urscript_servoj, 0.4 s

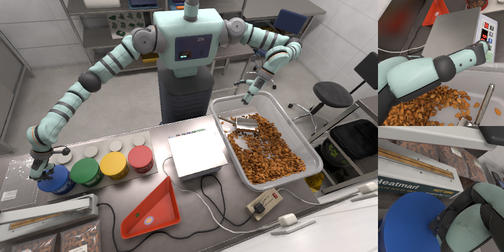R joints 27 65 -1 50 64 -66 39, 470 -714 107, 2 -1 -100, 71 -71 2, 0, tips 18 37 67, 14 40 105, 5 37 63. L joints 60 71 -38 123 121 -90 51, 383 172 266, -26 -3 -96, -71 68 17, 26, tips 85 -31 68, 19 -68 88, 4 -71 93. Torso joints 315. Base. Camera 836 -293 838, -52 23 -82, 30 95 7
servoj([0.4695, 1.1301, -0.0150, 0.8671, 1.1178, -1.1485, 0.6827]) # right
rq_move(255) # right
set_thumb([0.018, 0.037, 0.067]) # right
set_index([0.014, 0.040, 0.105]) # right
set_middle([0.005, 0.037, 0.063]) # right
servoj([1.0443, 1.2454, -0.6699, 2.1484, 2.1150, -1.5731, 0.8884]) # left
rq_move(172) # left
set_thumb([0.085, -0.031, 0.068]) # left
set_index([0.019, -0.068, 0.088]) # left
set_middle([0.004, -0.071, 0.093]) # left
set_torso([0.315])
set_base([0.000, 0.000, 0.0000])

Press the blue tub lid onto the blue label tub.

servoj([0.4699, 1.1340, -0.0146, 0.8771, 1.1276, -1.1773, 0.6936]) # right
set_middle([0.005, 0.037, 0.062]) # right
servoj([1.0497, 1.2422, -0.6722, 2.1444, 2.1168, -1.5765, 0.8902]) # left
rq_move(171) # left
set_index([0.019, -0.068, 0.089]) # left
set_middle([0.005, -0.071, 0.094]) # left
set_torso([0.314])
set_base([0.000, 0.000, 0.0003])
